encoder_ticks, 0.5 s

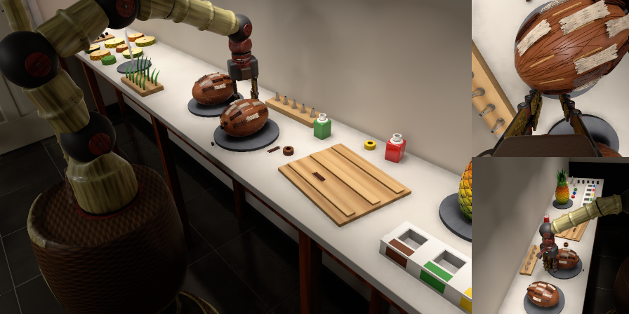R joints -19 -16 80 54 0 61 122, 548 177 894, 1 0 -100, -97 22 -1, 39. Torso joints 126. Base. Camera 40 -921 1510, 31 77 -55, 89 -44 -11
1834,1864,2961,2663,2047,2745,3434,39,126,0,0,2048

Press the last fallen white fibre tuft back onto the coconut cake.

1757,1940,2924,2619,1852,2814,3606,40,126,0,0,2048
